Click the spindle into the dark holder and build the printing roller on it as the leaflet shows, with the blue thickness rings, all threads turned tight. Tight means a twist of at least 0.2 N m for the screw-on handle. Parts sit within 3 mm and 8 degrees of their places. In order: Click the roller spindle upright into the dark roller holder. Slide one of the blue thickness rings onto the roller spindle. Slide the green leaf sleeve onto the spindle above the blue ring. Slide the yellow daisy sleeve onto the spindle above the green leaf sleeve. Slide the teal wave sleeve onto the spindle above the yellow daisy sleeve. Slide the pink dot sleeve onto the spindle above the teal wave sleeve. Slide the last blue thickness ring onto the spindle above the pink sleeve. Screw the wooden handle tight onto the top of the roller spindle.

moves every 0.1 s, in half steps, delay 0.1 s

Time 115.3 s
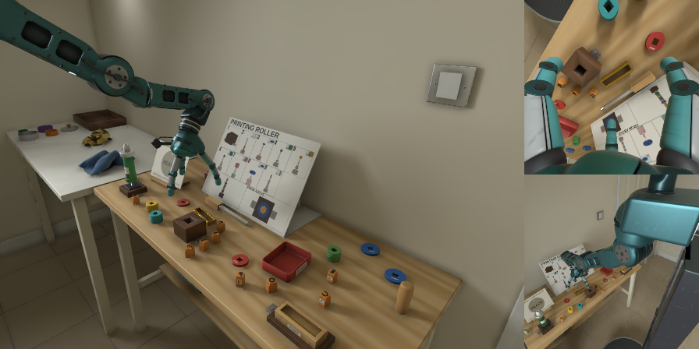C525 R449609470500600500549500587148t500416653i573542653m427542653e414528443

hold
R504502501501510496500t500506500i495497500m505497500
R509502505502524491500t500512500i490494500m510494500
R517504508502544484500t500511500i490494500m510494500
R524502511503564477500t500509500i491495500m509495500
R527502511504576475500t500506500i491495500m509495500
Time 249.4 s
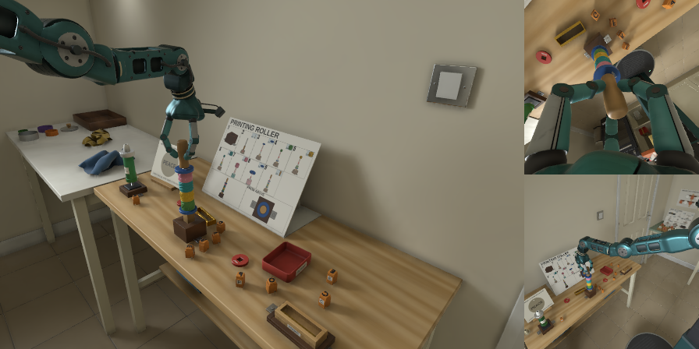C525 R451580451493597477468476408022t500481650i516509651m483510650e418511391

R498502502498450498500t500499500i501500500m499500500
R496504501497420496500
R496504499497402496500t500498500i501501500m499501500
R496500499497392496500
R496498498499390496500
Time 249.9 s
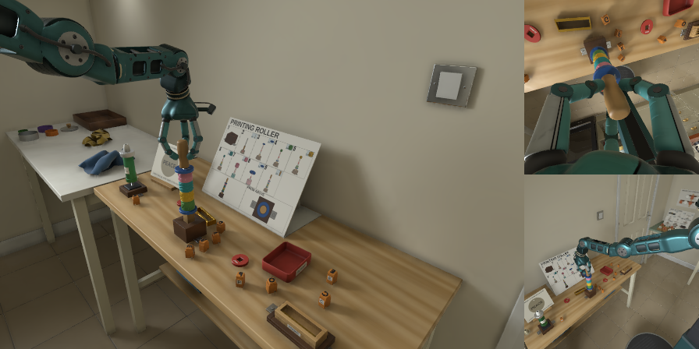C525 R450581452510597476523474406027t500479650i519511651m481511651e417511391

R496498498499390496500
R497500496497390496500
R499500496497390496500
R499500496496390498500
R501500496496392498500
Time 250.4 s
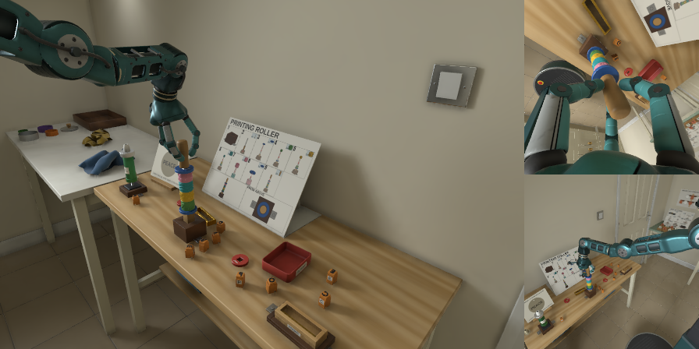C525 R450581451530595495589470466027t500478650i519511651m481511651e417512391

R501498496497392496500
R501498496497390496500
R501500494497390496500
R502500496497392496500
R502502496497392496500
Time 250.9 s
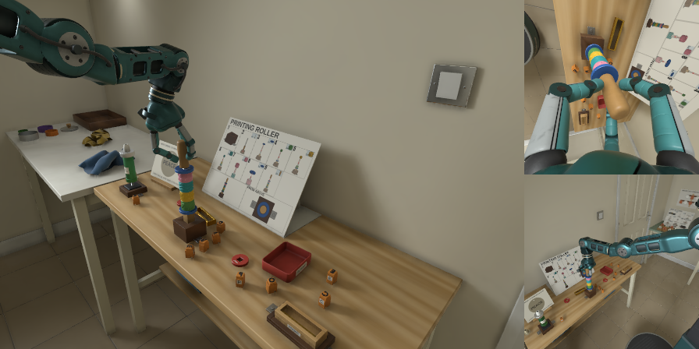C525 R450581451524594523571467562028t500478650i519511651m481511651e418511391

R502498498497390496500
R502500498497390494500
R502500500497390494500t500501499
R502500500497392496500
R504498502497390496500
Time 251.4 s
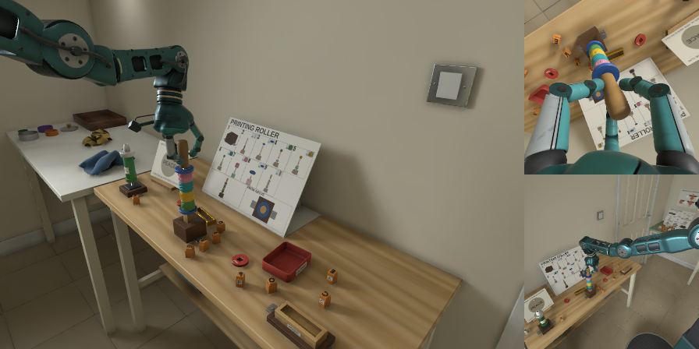C525 R451580451502594533498467594027t500478650i519511651m481511651e418511391

R504500502497390496500
R504500502497390494500t500501500
R502500502499392494500
R501500504499392496500
R501500504497390496500
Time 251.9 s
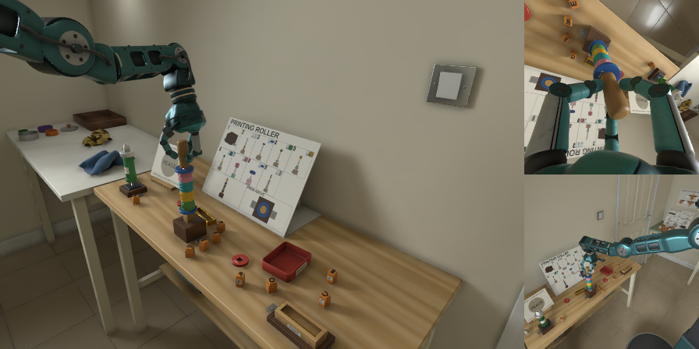C525 R451580451478595520420471552027t500479650i519511651m481511651e418511391

R501498504499390494500
R499500504499390494500
R499502504499392496500
R499500506497392496500
R499500504499402496500
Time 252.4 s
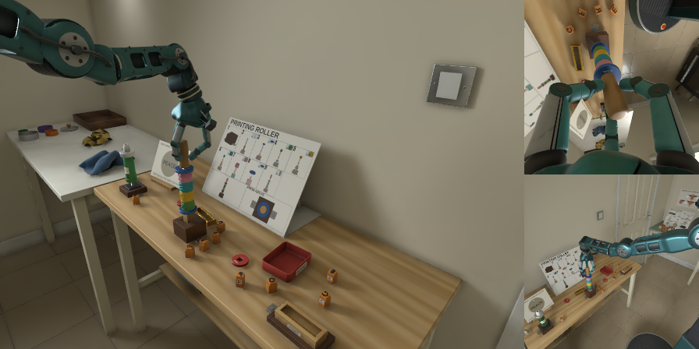C525 R451580451475597493411474463027t500479650i519511651m481511651e418510392

R498500502499416496500t500499500
R500500500501446496500
R500500500
R500500500500496500500i499500499
hold
